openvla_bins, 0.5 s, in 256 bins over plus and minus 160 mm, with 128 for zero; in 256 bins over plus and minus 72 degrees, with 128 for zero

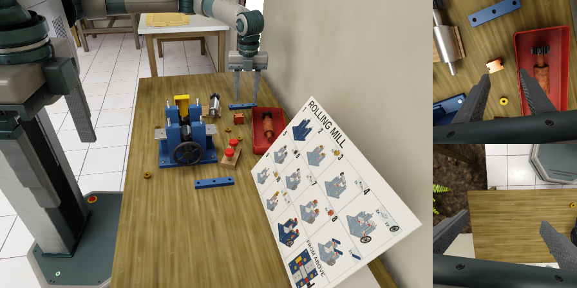R -219 28 425, 0 78 62, 2 -62 78, 128. L 107 -170 1037, 2 78 62, 100 3 -6, 53. Base. Camera 1424, 0 -79 -62

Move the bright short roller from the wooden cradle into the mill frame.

128 128 128 128 128 128 255 56 108 171 128 128 127 106 128 128 128
